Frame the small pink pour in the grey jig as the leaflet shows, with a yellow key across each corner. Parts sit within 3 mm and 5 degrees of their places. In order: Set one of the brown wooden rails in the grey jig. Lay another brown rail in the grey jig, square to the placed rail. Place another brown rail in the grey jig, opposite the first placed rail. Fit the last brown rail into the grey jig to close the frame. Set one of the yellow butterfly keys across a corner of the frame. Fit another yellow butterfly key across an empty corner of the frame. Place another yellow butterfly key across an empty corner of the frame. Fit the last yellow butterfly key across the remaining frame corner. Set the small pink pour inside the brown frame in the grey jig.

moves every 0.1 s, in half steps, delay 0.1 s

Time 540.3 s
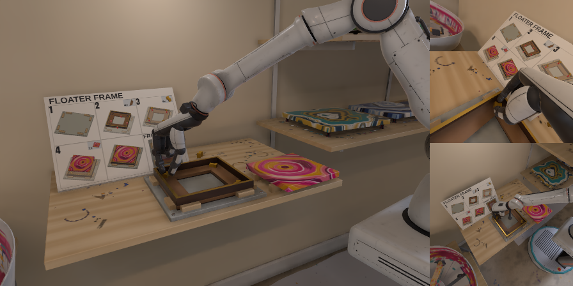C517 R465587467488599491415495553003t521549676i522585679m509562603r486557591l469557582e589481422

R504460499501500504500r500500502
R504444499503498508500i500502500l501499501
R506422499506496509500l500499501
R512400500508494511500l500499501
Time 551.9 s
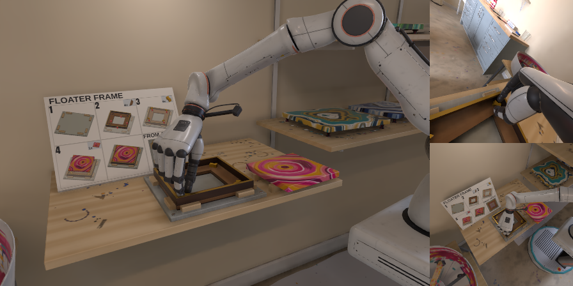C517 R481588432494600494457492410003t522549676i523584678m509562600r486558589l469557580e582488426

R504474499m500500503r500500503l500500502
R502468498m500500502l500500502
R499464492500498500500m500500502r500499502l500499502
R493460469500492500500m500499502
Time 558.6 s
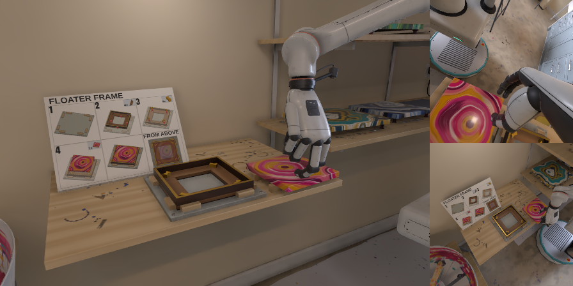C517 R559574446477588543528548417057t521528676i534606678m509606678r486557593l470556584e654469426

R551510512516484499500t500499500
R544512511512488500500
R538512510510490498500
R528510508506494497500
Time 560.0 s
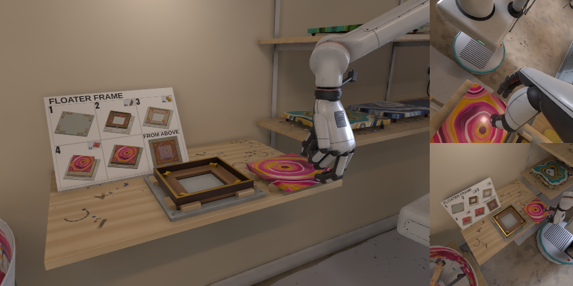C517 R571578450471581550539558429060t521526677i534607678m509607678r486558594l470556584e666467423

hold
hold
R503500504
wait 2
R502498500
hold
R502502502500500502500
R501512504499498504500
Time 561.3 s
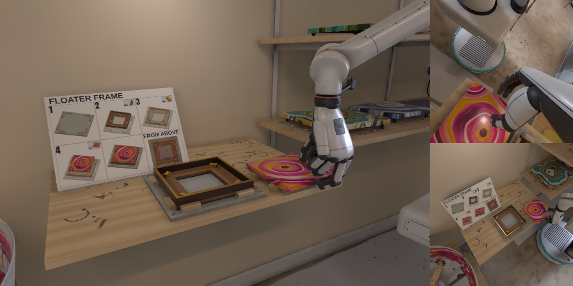C517 R571584451470581550539558429060t521526677i534607678m509607678r486558594l470556584e665467424

R501528504
R499518506
R498510511
R496504513
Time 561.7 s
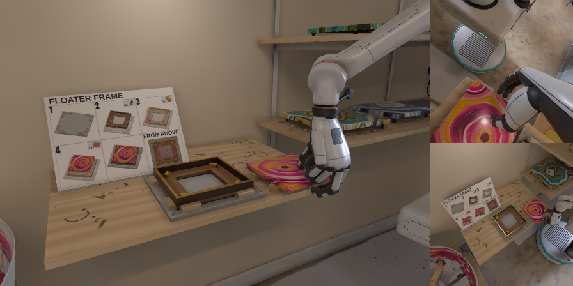C517 R570590452470581550539558429060t521526677i534607678m509607678r486558594l470556584e661468425

R492500515
R492498515
R496498513
R498498511
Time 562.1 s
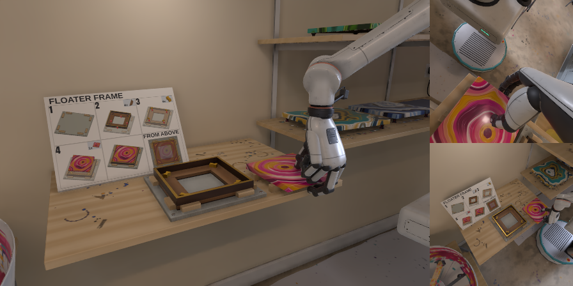C517 R568590455469581549539558429060t521526677i534607678m509607678r486558594l470556584e659468425

R497496507
R498490502
R502484500505500503500t500503500i500498500m500498500
R505482495513500508500t501507499i500496499m500497499r500500498l500500498
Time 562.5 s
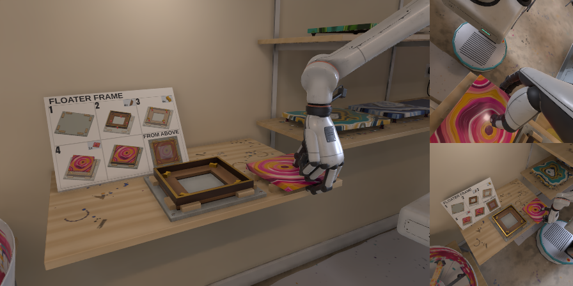C517 R568589456469581550539558429060t521526677i534607678m509607678r486558594l470556584e658468426

R509484491520500511500t501515498i499492499m500493498r500500496l500500496
R510486488522500511500t502523495i499488498m500489497r500500496
R509488491522500513500t501519495i499490498r500500496l501501496
R507490491522500513500t501517495i499491498m500492498r500500496l501501496
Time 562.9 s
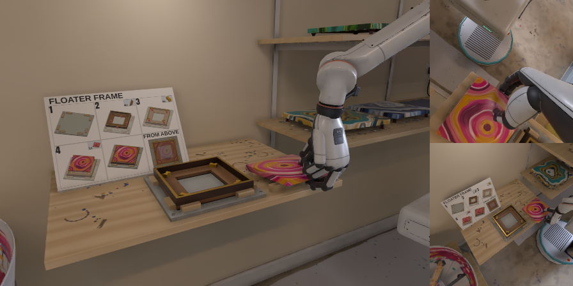C517 R569585455463570561534571438030t523546673i533597677m509598676r486557590l470556581e666467423

R509492491524500512500t500503500i500499500m500499500r500500496
R509492491524500512500t500500501i499500500m499500500r500501496l500501497
R509494492522500513500t501508497i499495499m499496498r499501496l500501497
R507496493523502515500t501508497i499495499r499501496l500501497
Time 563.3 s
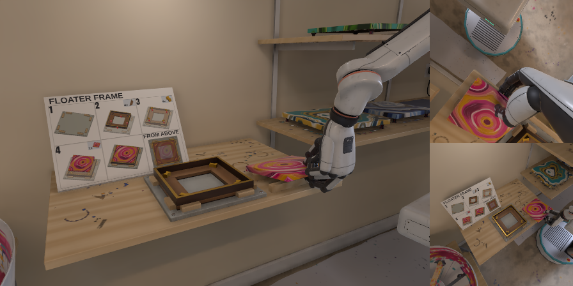C517 R569583454458554572526584452020t523553672i532594676m508595675r486558584l470557576e671467422

R507498493525502514500t500509498i500490499m500490499r499501496l500501497
R507498493527500514500t501515495i500488497m500488498
R505500495524500512500i500489498r500502498l500501498
R505502495522500513500t502521492i499488497m500490497r500502499
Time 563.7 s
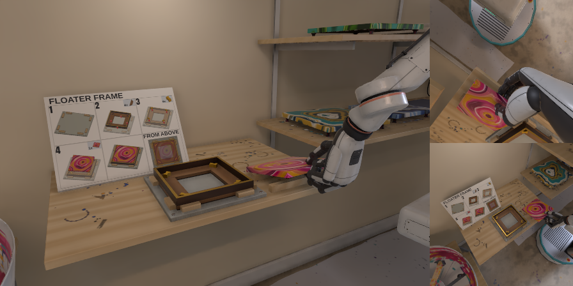C517 R570582452453535581516594469011t523555672i532587675m508587674r486559580l469559573e672467422

R504504497518500509500m500491498r500502499
R504504497511500508500t502523491m500491498
R502502500507498505500t502524490i499488497m500490498
R504500499t502525490
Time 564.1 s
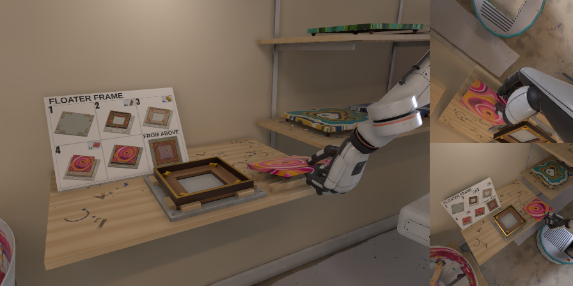C517 R570582452452522585509597480009t524555673i533586676m509586675r486561579l469559572e669467421

Rm499490497
Rt501523491i498488497m499490497
Rt501525489i498487496m499489496
Rt502527489i498486496m500488496
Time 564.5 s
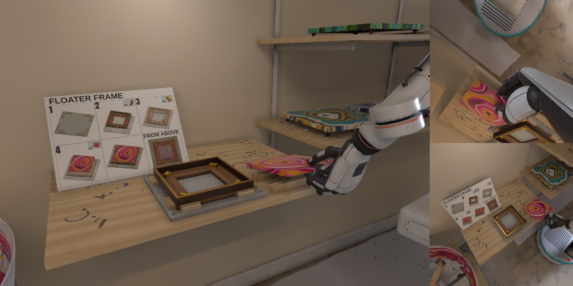C517 R570582452451522584510598480009t524555674i533585677m508585676r486561579l469559572e669467421

hold
Rt502528488i498486496
hold
hold
R502490502
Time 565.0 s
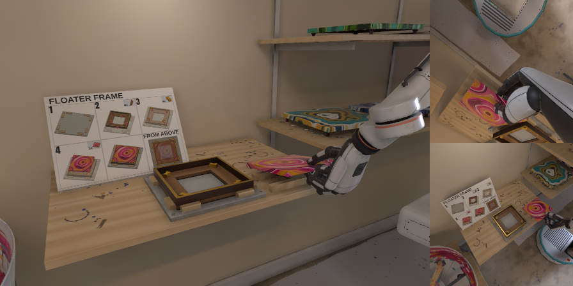C517 R570582452451522584510598480008t524555674i533585677m509585676r486561579l469559572e669467421

R502480502
R502464502
R502452502502502502500
R500448502
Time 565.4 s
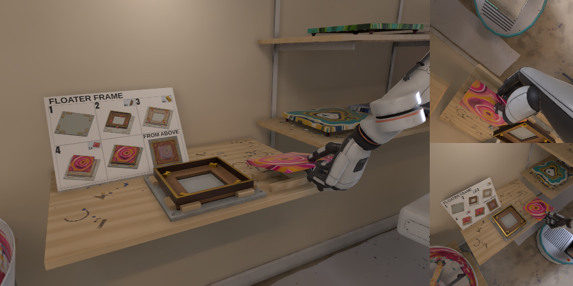C517 R570578452451522584510598480008t524555674i533585677m509585676r486561579l469559572e672467422

R500454500
R500460500
R502464502
R502454502
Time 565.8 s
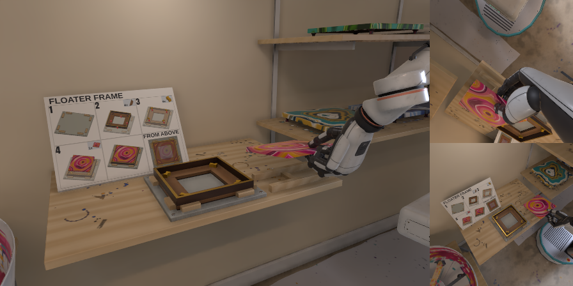C517 R570568452451522585509598480008t524555674i533585677m509585676r486561579l469559572e679467423

R502444502
R502448502
R500462502
R500488502t502529487
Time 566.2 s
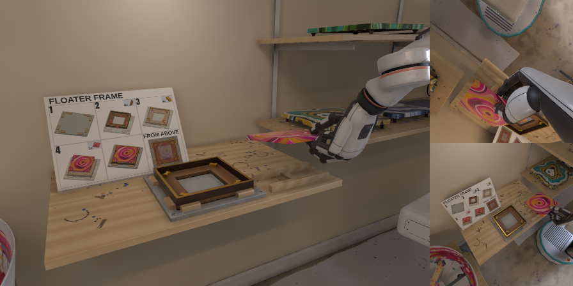C517 R571558452451522584509598480008t524555674i533585677m509585676r486561579l469559572e685467425

R500512502
hold
R502504500
hold
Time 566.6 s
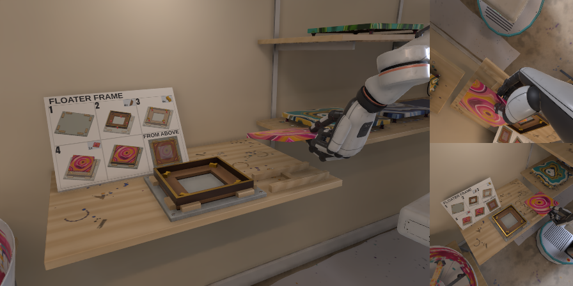C517 R570558452452521585509598481008t524555674i533585677m509585676r486561579l469559572e684467425

hold
hold
R502498502500500500500 B499504498
B497511494
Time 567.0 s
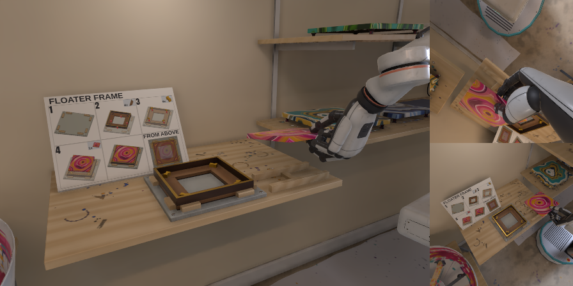C517 R571558452452521585509598481008t524555674i533585677m509585676r486561579l469559572e684467425

B496519489
B494526485
B492533481
B491540477
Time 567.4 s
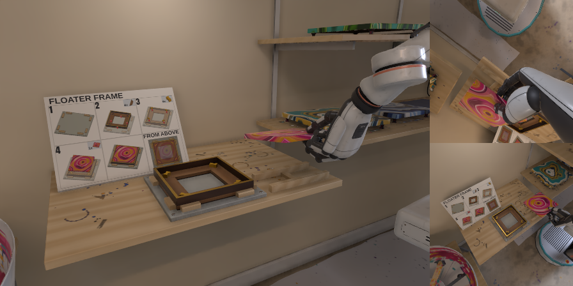C517 R567558450454521586509598480008t524555674i533585677m509585676r486561579l469559572e680467419

B490547474
B489553471
B488558467
B487561465
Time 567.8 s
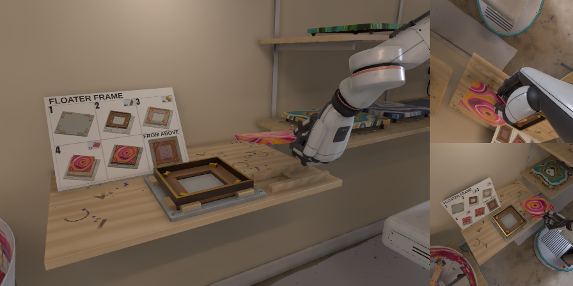C517 R556558444461521589507598480008t524555674i533585677m509585676r486561579l469559572e666467405

R500498502 B486565463
B486567462
B486568461
B485570460
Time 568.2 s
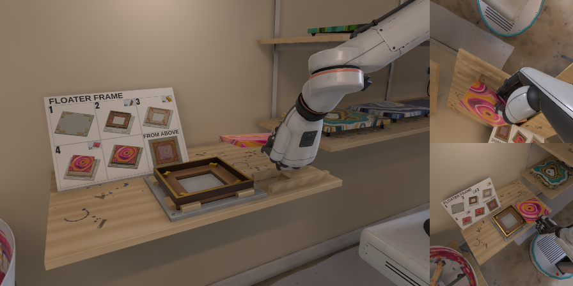C517 R540558438471521593505598479008t524555674i533585677m509585676r486561579l469559572e645467388

B485569461
B486569461
Rt502530486 B486567462
B487563464
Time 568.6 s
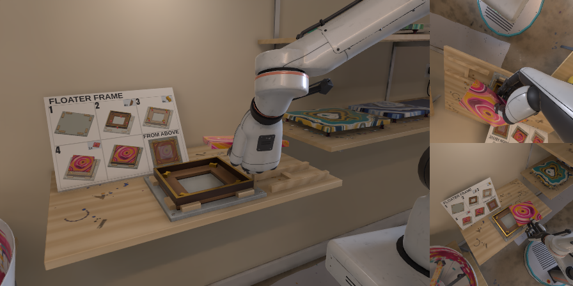C517 R522558434483521596502598479008t524555674i533585677m509585676r486561579l469559572e620467371

B487560466
B488556468
B489551471
B490545474
